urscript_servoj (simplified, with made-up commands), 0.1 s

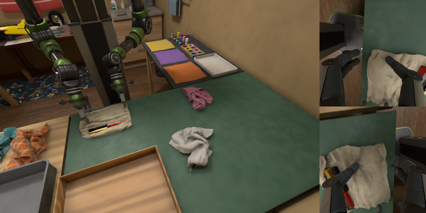R joints -21 -21 106 -16 -55 -151, 344 -137 37, -12 0 -99, -99 4 12, 70, tips 0 -40 146, 12 47 146, -12 47 147. L joints -44 -22 106 -30 -59 -124, 303 66 34, -5 0 -100, 100 3 -5, 58, tips 0 38 146, 12 -37 147, -12 -37 147. Torso joints 737. Base. Camera 986 84 600, -69 21 -70, 32 95 -4
right: servoj([-0.3731, -0.3701, 1.8507, -0.2763, -0.9631, -2.6297])
right: rq_move(112)
right: set_thumb([0.000, -0.040, 0.146])
right: set_index([0.012, 0.047, 0.146])
right: set_middle([-0.012, 0.047, 0.147])
left: servoj([-0.7626, -0.3917, 1.8452, -0.5228, -1.0353, -2.1722])
left: rq_move(138)
left: set_thumb([0.000, 0.038, 0.146])
left: set_index([0.012, -0.037, 0.147])
left: set_middle([-0.012, -0.037, 0.147])
set_torso([0.737])
set_base([0.000, 0.000, 0.0000])

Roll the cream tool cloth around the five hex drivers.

right: servoj([-0.3819, -0.3871, 1.8609, -0.2849, -0.9555, -2.6159])
right: rq_move(160)
right: set_thumb([0.000, -0.028, 0.146])
right: set_index([0.012, 0.035, 0.146])
right: set_middle([-0.012, 0.035, 0.147])
left: servoj([-0.7632, -0.3919, 1.8446, -0.5235, -1.0348, -2.1709])
left: rq_move(185)
left: set_thumb([0.000, 0.026, 0.146])
left: set_index([0.012, -0.025, 0.147])
left: set_middle([-0.012, -0.025, 0.147])
